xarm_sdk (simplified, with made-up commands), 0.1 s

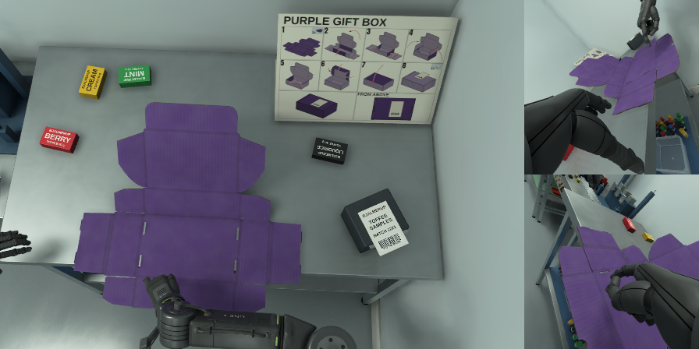R 472 43 923, 0 0 -100, 82 57 0, 0, tips 27 66 79, 24 92 102, 5 34 54, -8 31 49, -19 31 46. L 542 404 927, 18 -30 -94, -49 80 -35, 81, tips 21 5 105, 18 -90 104, 3 -93 105, -11 -94 100, -25 -90 84. Base. Camera 325 -182 2160, 34 1 -94, 5 -100 1
right.set_servo_cartesian([472.4, 43.5, 922.8, -180.0, 0.2, 124.9])
right.set_gripper_position(0)
right.move_thumb(27.4, 65.9, 79.2)
right.move_index(24.1, 92.0, 101.9)
right.move_middle(4.5, 33.6, 53.6)
right.move_ring(-8.3, 31.5, 49.4)
right.move_little(-18.6, 31.3, 45.9)
left.set_servo_cartesian([541.9, 404.2, 927.1, -159.6, 0.0, -148.1])
left.set_gripper_position(850)
left.move_thumb(20.6, 4.6, 105.1)
left.move_index(18.2, -90.2, 103.8)
left.move_middle(3.4, -93.1, 105.0)
left.move_ring(-11.0, -94.3, 100.5)
left.move_little(-24.8, -90.4, 83.9)
base.move(0.0, 0.0, 0.0)

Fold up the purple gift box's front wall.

right.set_servo_cartesian([471.7, 41.9, 921.9, -180.5, 0.3, 124.9])
right.set_gripper_position(2)
right.move_thumb(27.4, 65.7, 79.7)
right.move_index(24.3, 92.8, 101.9)
right.move_middle(4.5, 33.6, 53.5)
right.move_ring(-8.4, 31.2, 49.6)
right.move_little(-18.5, 31.9, 46.1)
left.set_servo_cartesian([542.6, 401.8, 927.6, -159.6, 0.0, -148.1])
left.move_thumb(14.6, 7.3, 104.0)
left.move_index(17.8, -87.6, 104.7)
left.move_middle(3.6, -87.7, 105.1)
left.move_ring(-10.9, -88.1, 102.0)
left.move_little(-23.7, -86.9, 86.2)
base.move(-0.1, -0.2, 0.0)
